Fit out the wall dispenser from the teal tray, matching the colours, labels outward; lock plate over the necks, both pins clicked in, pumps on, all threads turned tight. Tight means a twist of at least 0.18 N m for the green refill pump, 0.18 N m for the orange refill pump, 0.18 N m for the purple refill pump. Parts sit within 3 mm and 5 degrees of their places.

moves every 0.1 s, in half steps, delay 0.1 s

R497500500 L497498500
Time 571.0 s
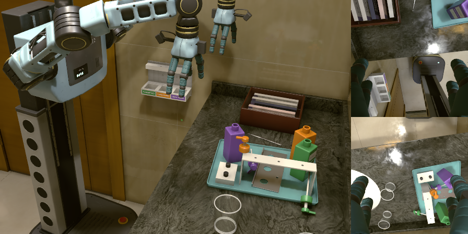C530 R507614501500600500544500590112t519434631i519566631m481566631r481434631e432577502 L543619592500600500456500410112t519566631i519434631m481434631r481566631e491580647

B501495500
B502482500
B504466500
B505455500
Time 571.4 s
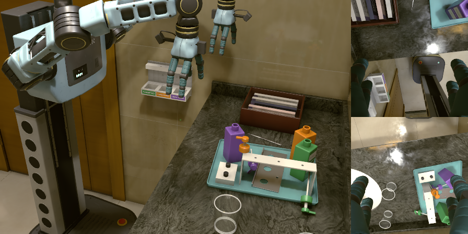C530 R504613494499600499544501590112t519434631i519566631m481566631r481434631e430577495 L540619585500600499456499410112t519566631i519434631m481434631r481566631e489580640

R488500484 B506452499
B505457499
B504469499
hold
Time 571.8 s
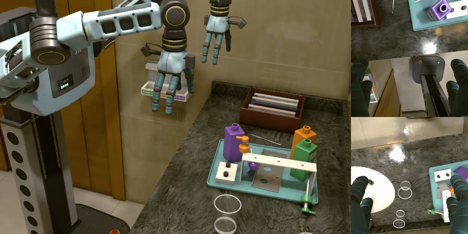C530 R498614475500600501544499590112t519434631i519566631m481566631r481434631e423577478 L534619566500600501456501410112t519566631i519434631m481434631r481566631e483580623

hold
hold
hold
hold
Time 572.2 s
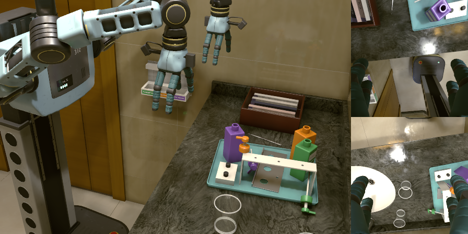C530 R499613479500600500544501590112t519434631i519566631m481566631r481434631e424577478 L535619569500600499456499410112t519566631i519434631m481434631r481566631e483580623

hold
hold
L497500503
hold
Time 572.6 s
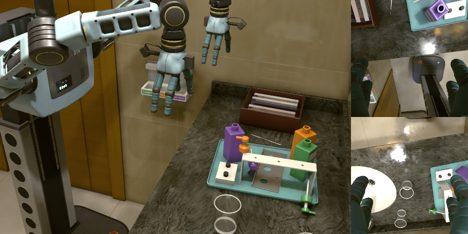C530 R498614477500600500544500590112t519434631i519566631m481566631r481434631e423577478 L535619568500600500456500410112t519566631i519434631m481434631r481566631e483580623

hold
hold
hold
hold
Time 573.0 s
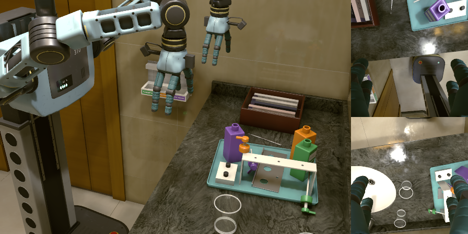C530 R498613477500600500544500590112t519434631i519566631m481566631r481434631e423577478 L535619568500600500456500410112t519566631i519434631m481434631r481566631e483580623

L496502498
L493512496501502501500
L488526487503504506500
L482542478504508510500e519526485
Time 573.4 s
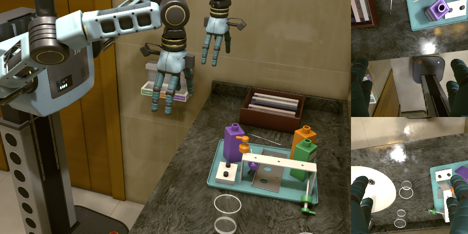C530 R498613477500600500544500590112t519434631i519566631m481566631r481434631e423577478 L534621567499600500455500411112t519566631i519434631m481434631r481566631e484580623

L474560469505512511500e527536483
L466578463507514516500e532548481
L456594459506516519500e536558480
L444606454505518523500e538570479
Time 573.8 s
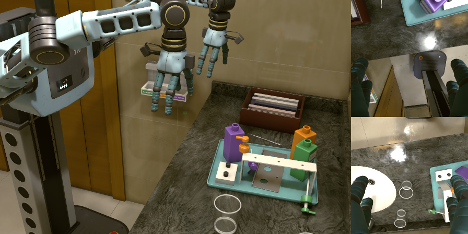C530 R498613477500600500544500590112t519434631i519566631m481566631r481434631e423577478 L529634561490599505448499415112t519566631i519434631m481434631r481566631e488586620

L434616452505522526500e539582477
L421624451503522527500e538594479
L410630453502524528500e536608480
L397632457499522531500e530620485
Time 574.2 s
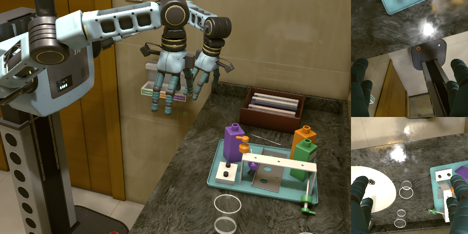C530 R498613477500600500544500590112t519434631i519566631m481566631r481434631e423577478 L517653554477597509439493421112t519566631i519434631m481434631r481566631e494599617

L388628462496522534500e523628487
Re506506503 L379624468493518534500e513638493
L375616475490516534500e501646501
L373606482488510534500e490650507
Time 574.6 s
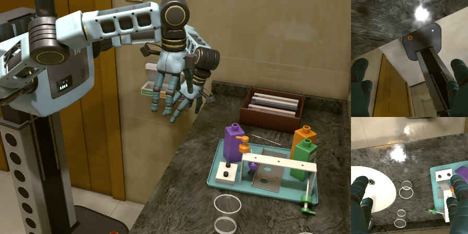C530 R498613477500600500544500590112t519434631i519566631m481566631r481434631e423577478 L499672548461592510433479429112t519566631i519434631m481434631r481566631e497619616

L373596490485506533500e475652518
L377586497482498533500e459652527
L382578506483492532500e445650535
L392570516485486531500e429644544
